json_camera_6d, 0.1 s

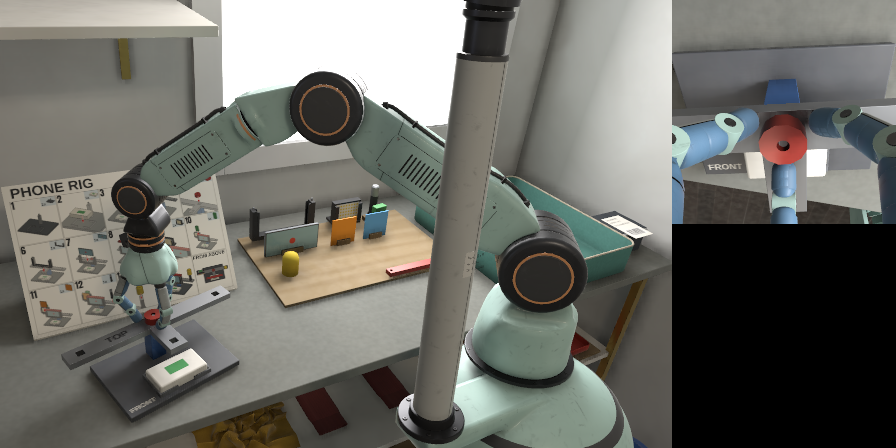R -334 165 1024, -8 87 48, 97 -3 22, 39, tips 0 -28 147, 24 14 147, -23 13 147. Base. Camera 772, 8 -87 -48
{"arm": {"position": [-0.334, 0.165, 1.024], "rotation": [-0.207, -0.488, 0.848, 0.975, -0.027, 0.222], "gripper": 0.039, "thumb": [0.000, -0.028, 0.147], "index": [0.024, 0.014, 0.147], "middle": [-0.023, 0.013, 0.147]}, "base": [0.000, 0.000, 0.000]}

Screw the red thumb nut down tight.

{"arm": {"position": [-0.334, 0.165, 1.024], "rotation": [-0.627, -0.422, 0.655, 0.775, -0.246, 0.583], "gripper": 0.038, "thumb": [0.000, -0.028, 0.147], "index": [0.024, 0.014, 0.147], "middle": [-0.023, 0.014, 0.147]}, "base": [0.000, 0.000, 0.000]}
